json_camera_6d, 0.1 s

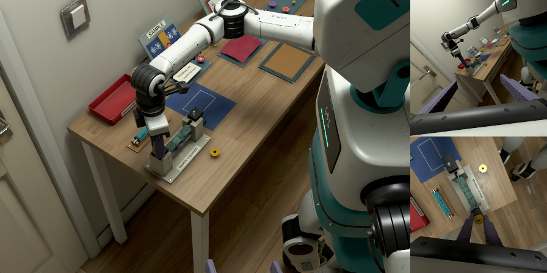R -126 32 1264, 1 61 79, 33 75 -58, 28. L 75 261 932, -21 -49 85, 95 10 30, 128. Base. Camera 1956, 0 -61 -79
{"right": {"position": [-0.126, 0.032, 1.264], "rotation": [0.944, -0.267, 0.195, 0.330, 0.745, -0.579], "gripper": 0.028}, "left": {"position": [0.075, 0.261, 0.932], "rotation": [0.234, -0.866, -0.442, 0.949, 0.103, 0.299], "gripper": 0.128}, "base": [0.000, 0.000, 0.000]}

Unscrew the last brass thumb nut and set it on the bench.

{"right": {"position": [-0.127, 0.030, 1.262], "rotation": [0.947, -0.255, 0.196, 0.322, 0.750, -0.578], "gripper": 0.039}, "left": {"position": [0.076, 0.261, 0.932], "rotation": [0.234, -0.866, -0.442, 0.948, 0.104, 0.300], "gripper": 0.128}, "base": [0.000, 0.000, 0.000]}
